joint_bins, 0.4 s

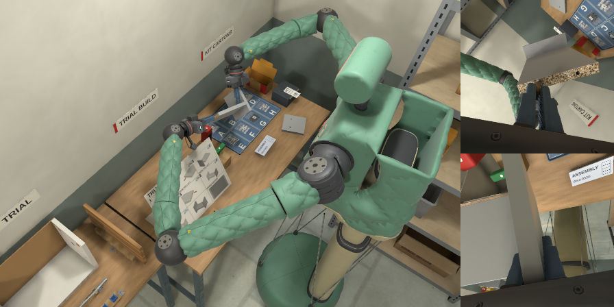R joints 75 58 -85 118 -68 80 71, 587 -192 1190, -40 38 -84, -32 -91 -26, 16. L joints 61 48 -76 111 -40 50 132, 632 8 1232, -32 -91 -26, 86 -17 -48, 6. Torso joints 934. Base. Camera 39 1030 2596, 25 -53 -81, -88 -47 4

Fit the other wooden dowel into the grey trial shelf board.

128 128 128 128 128 128 128 0 128 126 127 129 126 125 129 1 128 128 128 128
